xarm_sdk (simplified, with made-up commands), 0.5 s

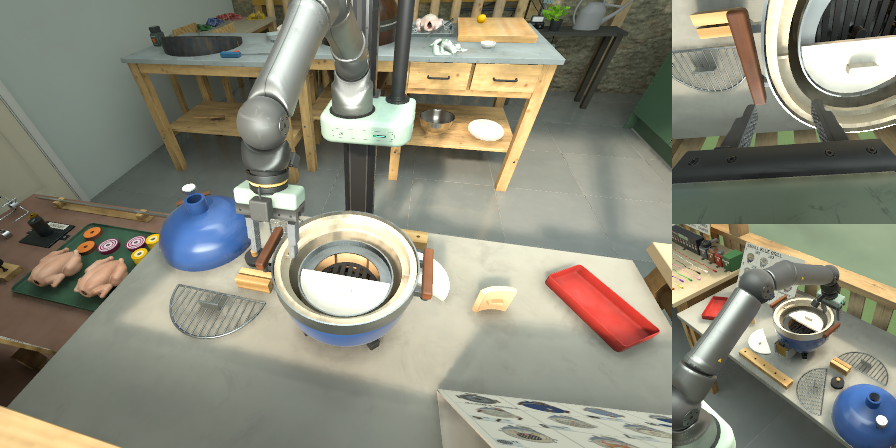R 763 6 227, 25 0 -97, 0 100 0, 64. Base. Camera 1109 231 644, -70 -21 -68, -25 97 -4
arm.set_servo_cartesian([763.3, 6.2, 227.4, 180.0, 14.6, -179.9])
arm.set_gripper_position(492)
base.move(0.0, 0.0, 0.0)

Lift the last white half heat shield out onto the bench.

arm.set_servo_cartesian([763.4, 6.2, 227.4, 180.0, 14.7, -179.9])
base.move(0.1, 61.0, 0.0)
